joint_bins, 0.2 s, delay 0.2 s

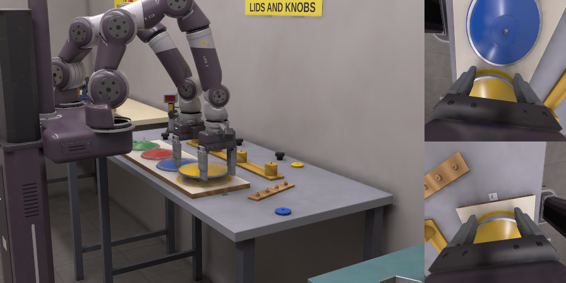R joints 23 11 42 110 -3 15 -109, 328 -305 53, 0 -2 -100, -100 2 0, 81. L joints -51 36 27 83 0 35 -40, 331 -146 51, 0 1 -100, 100 -3 0, 81. Torso joints 623. Base. Camera -480 -1583 512, 51 83 -24, 85 -53 -1

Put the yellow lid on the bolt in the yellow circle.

128 129 128 128 128 127 128 217 128 128 128 128 128 128 128 217 128 128 128 128
